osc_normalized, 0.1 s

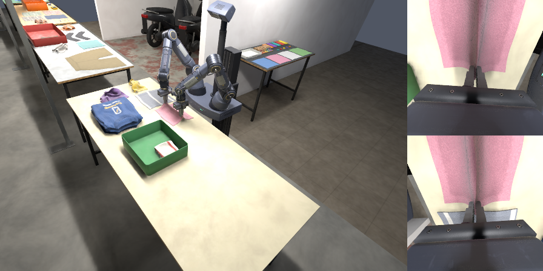R 375 -162 58, -4 0 -100, 100 0 -4, 5. L 378 59 59, -4 0 -100, -100 0 4, 5. Base. Camera 1208 1197 1045, -53 -55 -64, -76 64 8

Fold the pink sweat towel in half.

[-0.007, -0.001, 0.056, 0.000, 0.018, 0.001, 1.00, -0.014, -0.002, 0.057, 0.000, 0.018, 0.000, 1.00, 0.000, 0.000, 0.000]
